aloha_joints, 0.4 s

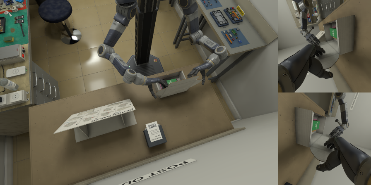R joints 50 54 -65 81 101 -61 -128, 599 -128 143, 78 37 -50, -43 90 0, 80, tips 15 -1 124, 21 94 126, 4 94 126, -12 95 122, -28 94 107. L joints 34 39 -31 82 79 -80 -127, 597 132 143, 78 -36 -50, 41 91 0, 80, tips 15 1 125, 21 -94 125, 4 -94 126, -13 -95 122, -27 -94 107. Torso joints 589. Base. Camera 858 -378 983, -33 13 -94, 28 96 3
[0.586, 0.689, -0.538, 1.427, 1.376, -1.391, -2.215, 0.83, 0.015, 0.001, 0.125, 0.021, -0.094, 0.125, 0.004, -0.094, 0.126, -0.013, -0.095, 0.122, -0.027, -0.094, 0.107, 0.868, 0.941, -1.126, 1.408, 1.765, -1.072, -2.231, 0.83, 0.015, -0.001, 0.124, 0.021, 0.094, 0.126, 0.004, 0.094, 0.126, -0.012, 0.095, 0.122, -0.028, 0.094, 0.107, 0.589, 0.000, 0.000, 0.000]

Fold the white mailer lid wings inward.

[0.559, 0.628, -0.562, 1.527, 1.258, -1.285, -2.098, 0.83, 0.015, 0.001, 0.125, 0.021, -0.094, 0.125, 0.004, -0.095, 0.126, -0.013, -0.095, 0.122, -0.028, -0.096, 0.107, 0.873, 0.926, -1.190, 1.500, 1.653, -0.933, -2.072, 0.83, 0.015, 0.000, 0.124, 0.021, 0.094, 0.126, 0.004, 0.094, 0.126, -0.012, 0.095, 0.122, -0.028, 0.096, 0.107, 0.589, 0.000, 0.000, 0.000]
